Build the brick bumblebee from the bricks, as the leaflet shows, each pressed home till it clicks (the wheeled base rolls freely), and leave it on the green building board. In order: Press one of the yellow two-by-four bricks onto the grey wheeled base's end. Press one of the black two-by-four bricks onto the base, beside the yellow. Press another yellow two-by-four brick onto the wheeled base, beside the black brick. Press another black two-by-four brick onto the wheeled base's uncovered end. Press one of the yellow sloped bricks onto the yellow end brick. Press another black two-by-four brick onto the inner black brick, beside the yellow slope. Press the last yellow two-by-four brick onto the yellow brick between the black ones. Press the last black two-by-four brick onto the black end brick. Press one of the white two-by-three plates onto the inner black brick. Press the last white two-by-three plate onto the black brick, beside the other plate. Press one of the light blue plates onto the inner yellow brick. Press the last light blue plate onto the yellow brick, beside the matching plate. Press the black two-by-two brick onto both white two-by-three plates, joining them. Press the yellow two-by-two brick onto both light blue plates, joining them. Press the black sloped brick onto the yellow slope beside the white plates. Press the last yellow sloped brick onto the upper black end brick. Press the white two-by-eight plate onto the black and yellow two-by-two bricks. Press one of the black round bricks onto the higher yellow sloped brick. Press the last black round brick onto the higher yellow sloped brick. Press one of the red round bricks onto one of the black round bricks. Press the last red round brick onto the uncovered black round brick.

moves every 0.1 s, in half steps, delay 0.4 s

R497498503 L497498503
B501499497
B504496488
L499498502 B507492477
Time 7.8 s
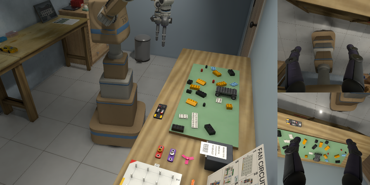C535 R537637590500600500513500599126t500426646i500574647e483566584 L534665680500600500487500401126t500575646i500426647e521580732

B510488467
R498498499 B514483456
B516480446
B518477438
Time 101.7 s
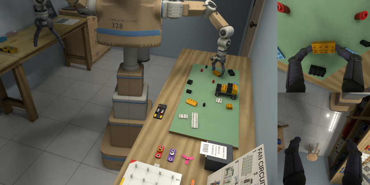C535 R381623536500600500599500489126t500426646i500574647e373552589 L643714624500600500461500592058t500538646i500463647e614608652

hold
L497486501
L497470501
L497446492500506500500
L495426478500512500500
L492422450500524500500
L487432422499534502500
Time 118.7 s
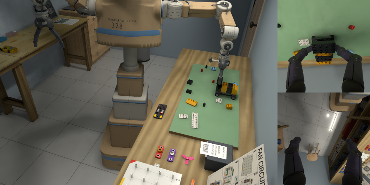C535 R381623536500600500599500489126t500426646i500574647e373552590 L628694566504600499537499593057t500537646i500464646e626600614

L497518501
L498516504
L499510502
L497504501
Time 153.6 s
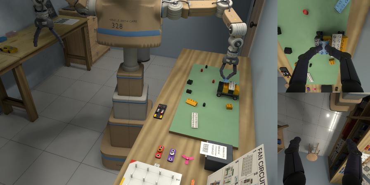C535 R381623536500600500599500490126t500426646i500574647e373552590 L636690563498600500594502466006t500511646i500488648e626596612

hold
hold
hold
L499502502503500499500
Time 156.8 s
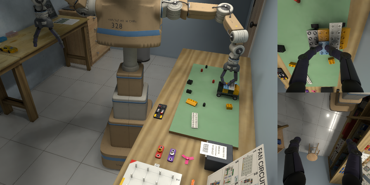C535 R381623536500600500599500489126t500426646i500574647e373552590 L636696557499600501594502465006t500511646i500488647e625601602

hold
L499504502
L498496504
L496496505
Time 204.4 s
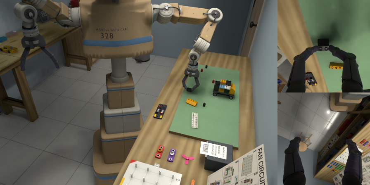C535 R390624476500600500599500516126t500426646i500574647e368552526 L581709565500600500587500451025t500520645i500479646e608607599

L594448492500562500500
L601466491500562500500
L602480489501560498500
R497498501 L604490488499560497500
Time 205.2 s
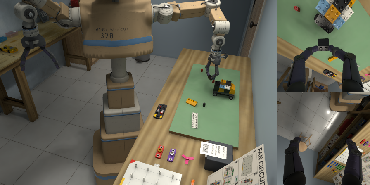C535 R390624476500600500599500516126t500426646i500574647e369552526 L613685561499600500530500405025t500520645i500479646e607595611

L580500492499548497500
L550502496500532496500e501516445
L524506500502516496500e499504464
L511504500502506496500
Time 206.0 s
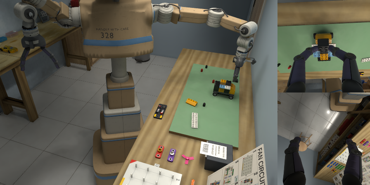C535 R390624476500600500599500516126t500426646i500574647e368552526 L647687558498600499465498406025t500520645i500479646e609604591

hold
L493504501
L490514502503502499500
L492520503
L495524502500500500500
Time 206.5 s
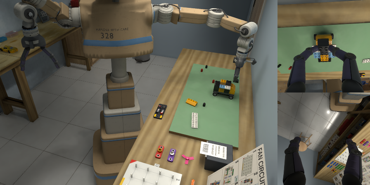C535 R390623476500600500599500516126t500426646i500574647e368552526 L647687557499600499465499406025t500520645i500479646e608604590

L497520501
L498512504
L497506503
hold
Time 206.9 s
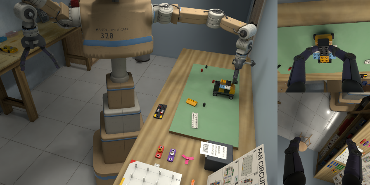C535 R390623476500600500599500516126t500426646i500574647e368552526 L646690558500600501464500407025t500520645i500479646e608605590

L497498501
hold
hold
hold
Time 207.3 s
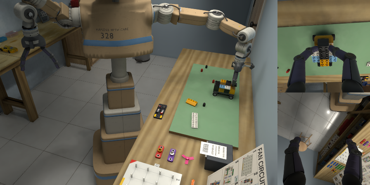C535 R390623476500600500599500516126t500426646i500574647e368552526 L646694558499600500465500406025t500520645i500479646e608606590

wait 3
L495496502
L492498503
hold
hold
L495498502501500503500
L495500502
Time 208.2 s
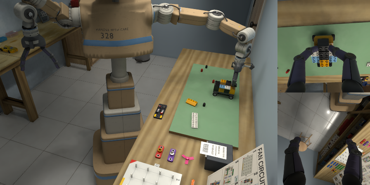C535 R390623476500600500599500516126t500426646i500574647e368552526 L646694557499600500465500406025t500520645i500479646e608607590

L497502501
L497504503
L497504503
L497506503
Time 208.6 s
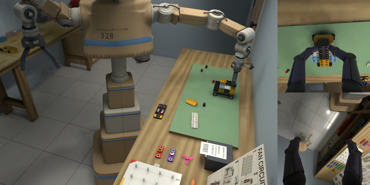C535 R390623476500600500599500516126t500426646i500574647e368552526 L645695558499600500465500406025t500520645i500479646e608607589

hold
L497504501
hold
hold
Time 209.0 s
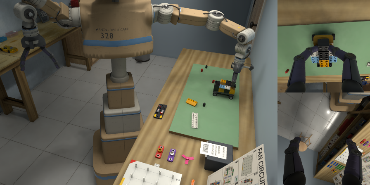C535 R390624476500600500599500516126t500426646i500574647e368552526 L645696558498600500465500406025t500520645i500479646e608607589

hold
hold
L497500503
L497496503t500478491i500534484
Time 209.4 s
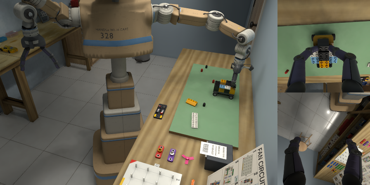C535 R390624476500600500599500516126t500426646i500574647e369552526 L645696558498600501465500406025t500520645i500479646e608608588

Lt500492497i500513496
Lt500501500i500499500
Lt500503500i500497500
Lt500504500i500496500
hold
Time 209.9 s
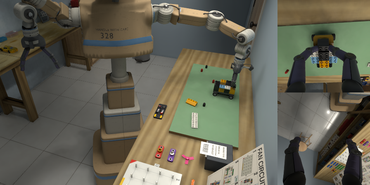C535 R390624476500600500599500516126t500426646i500574647e369552526 L645696558498600501465500406025t500520645i500479646e608607589

hold
Lt500502500i500498500
hold
Lt500502500
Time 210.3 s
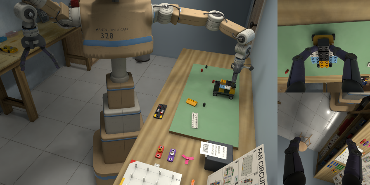C535 R390623476500600500599500516126t500426646i500574647e368552526 L645696558498600501465500406031t500524645i500476646e608607589

hold
Lt500501501
hold
L497494501
L497484503
L494472504t500506500i500494500
L486458511499496497500t500517500i500483500
L475452522499488497500
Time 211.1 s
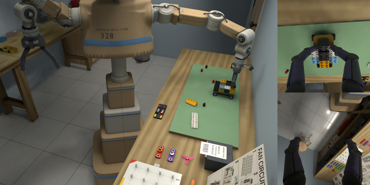C535 R390623476500600500599500516126t500426646i500574647e368552526 L645696558498600501465500406038t500528646i500473646e608607589

L451466541500478500500
L424486556499468502500
L407496561499460502500e487464591
L396498560499456502500e480472583
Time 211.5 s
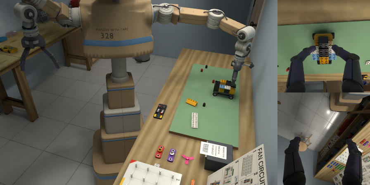C535 R390624476500600500599500516126t500426646i500574647e368552526 L644691558499600500466500406050t500534646i500467646e609605593

L392498545499458502500
L388498530499458502500
L388498504499458502500
L386498479501456503500
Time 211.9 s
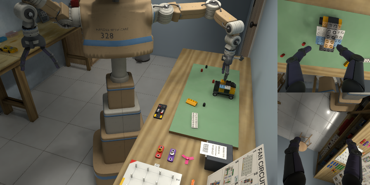C535 R390623476500600500599500516126t500426646i500574647e368552526 L630687569500600500488500401072t500545646i500456646e607596612

L400500450501456503500
L414504428499458502500
L430510411499458502500
L443516404501458503500
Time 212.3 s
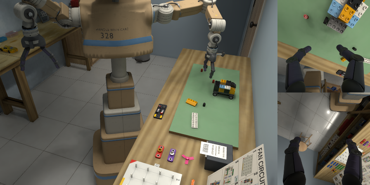C535 R390623476500600500599500516126t500426646i500574647e369552526 L606687575501600499520499402072t500545646i500456646e604593622

L457526401499458502500
L463536402500458500500e487540382
L473548420500464500500e483528402
L484556442498474499500
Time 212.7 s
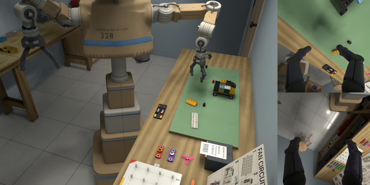C535 R390624476500600500599500516126t500426646i500574647e369552526 L588688560500600500550499413072t500545646i500456646e608600604

L493548471498486499500
L497532492
L499518502
L499506502
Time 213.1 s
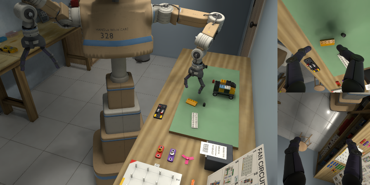C535 R390624476500600500599500516126t500426646i500574647e368552526 L580697539499600501574501432072t500545646i500456646e606609580

L499500502
hold
hold
hold
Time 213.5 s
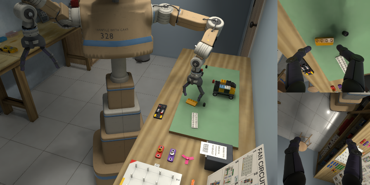C535 R390623476500600500599500516126t500426646i500574647e368552526 L579705535500600501578501437072t500545646i500456646e605613575

hold
L499498502
L502498501
hold
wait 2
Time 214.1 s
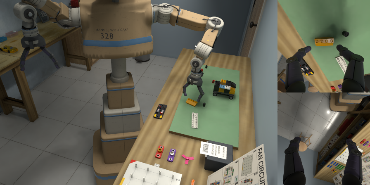C535 R390624476500600500599500516126t500426646i500574647e368552526 L579706535500600500578500437072t500545646i500456646e605613575

L501506503
L503518503
L503526503
L501530503
L499526502
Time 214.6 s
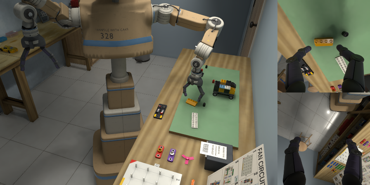C535 R390624476500600500599500516126t500426646i500574647e369552526 L579706535500600500578500437072t500545646i500456646e605613575

L499518502
L499508502
hold
hold
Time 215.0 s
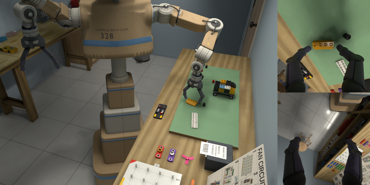C535 R390624476500600500599500516126t500426646i500574647e368552526 L580712535500600500578500437072t500545646i500456646e604615575

Lt500495500i500505500
hold
Lt500495500i500505500
Lt500495500i500505500
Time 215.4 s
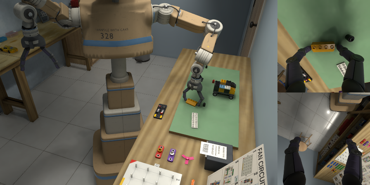C535 R390624476500600500599500516126t500426646i500574647e368552526 L580715535500600500578500437072t500545646i500456646e603617574

Lt500495500i500505500
Lt500499500i500502500
Lt500488498i500519497
Lt500476494i500536490
Lt500467489i500547482
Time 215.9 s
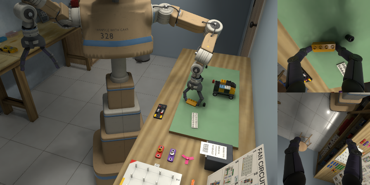C535 R390624476500600500599500516126t500426646i500574647e368552526 L580715535500600500578500437061t500539646i500461646e604617574

Li500545482
Lt500466489i500547481
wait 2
L499484502
L499466502
L502440505500508500500
